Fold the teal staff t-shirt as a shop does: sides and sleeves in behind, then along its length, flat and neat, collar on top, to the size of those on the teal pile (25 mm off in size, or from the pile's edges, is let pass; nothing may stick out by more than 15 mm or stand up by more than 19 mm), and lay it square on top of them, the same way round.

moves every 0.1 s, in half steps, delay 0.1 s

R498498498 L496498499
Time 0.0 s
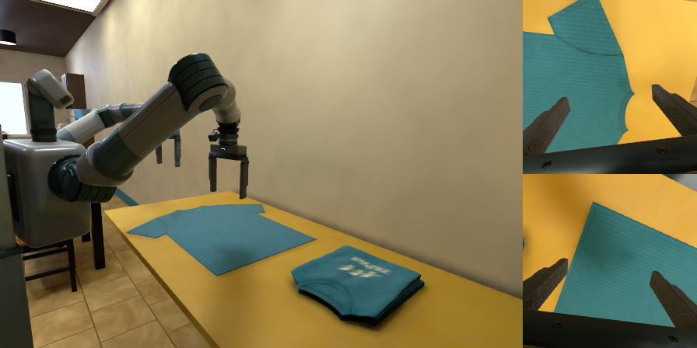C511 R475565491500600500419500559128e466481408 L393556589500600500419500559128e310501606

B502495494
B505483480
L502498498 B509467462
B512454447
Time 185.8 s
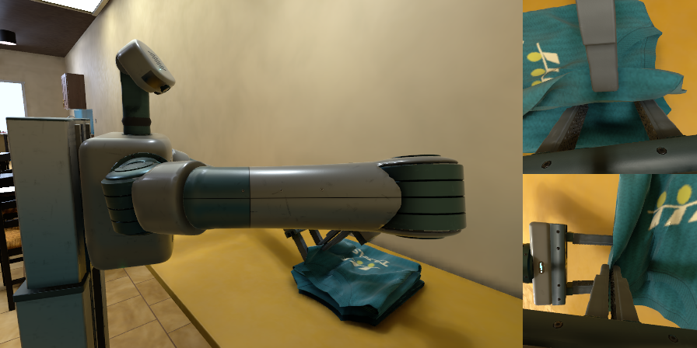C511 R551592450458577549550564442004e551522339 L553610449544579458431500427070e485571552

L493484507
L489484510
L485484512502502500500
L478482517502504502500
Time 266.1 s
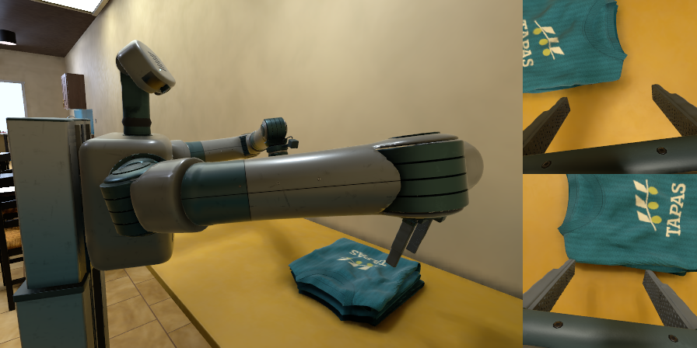C511 R591581416484597520576500565106e548513336 L525571464519596478424500435128e488527557

R453454494
R453456496498500500506
R455458496
R457460496498500500505
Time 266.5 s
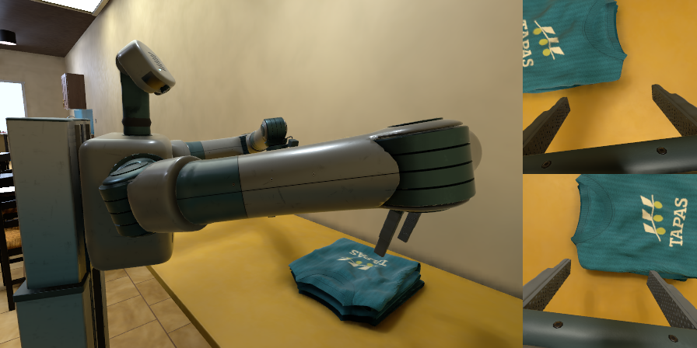C511 R584573415484597519576500565119e546509332 L525571464519596478424500435128e488527557

R461462495
R463464495500500500504
R467470496
R471474498
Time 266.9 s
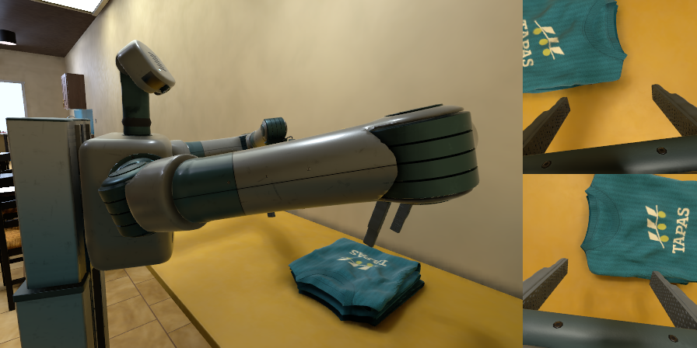C511 R577567415484597519576500565128e544507329 L525571464519596478424500435128e488527557

R480482499
hold
hold
hold
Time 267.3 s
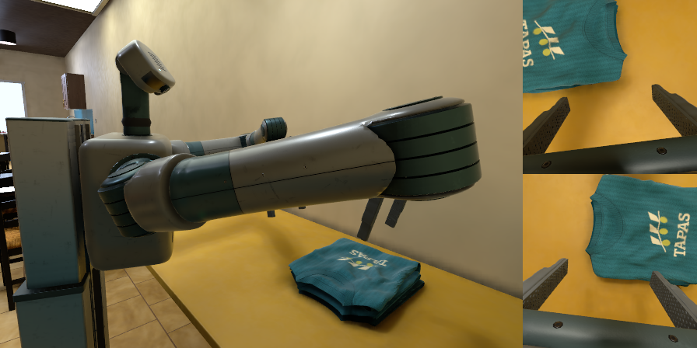C511 R574565414484597519576500565128e543506328 L525571464519596478424500435128e488527557

L519516508502500502486
L540534513505500505474
L557548519507500507500
L559550520509500507488
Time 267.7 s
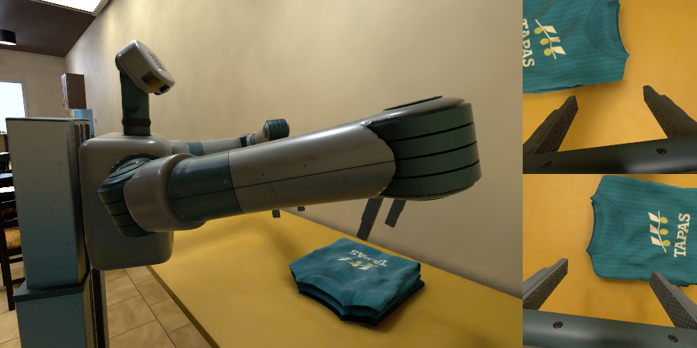C511 R574565414484597519576500565128e543506328 L529574465517596479424500435102e489530556

L557546521509500505500
L553544519509500505491
L549542518509500505500
L547542518509500505492
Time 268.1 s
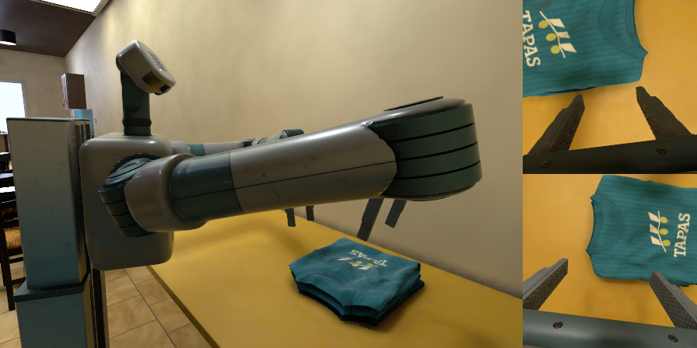C511 R575565414484597519576500565128e543506328 L539583469513598484424500435081e493533552

L545540516509500505500
L542538515509498505494
L538536515509498505500
L534534514507500505495
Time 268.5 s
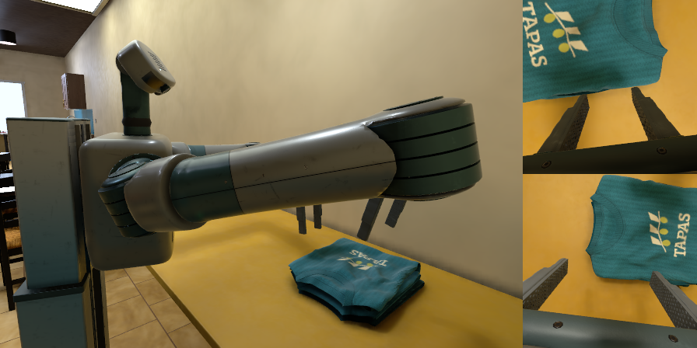C511 R575565414484597519576500565128e543506328 L547590471509599489424500435067e496536548

L532532516507500505500
L530532514507500505495
L530530514509500505500
L528528512509500505497
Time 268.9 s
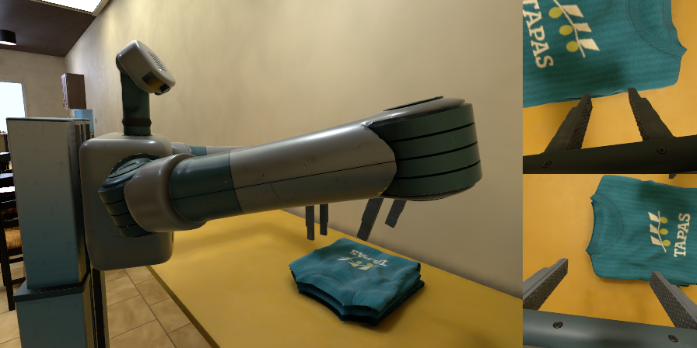C511 R575565414484597519576500565128e543506328 L553596473505600493424500435057e499538544

L524526511507500505500
L519526510507500505500
L513524506
L508526501504500501500
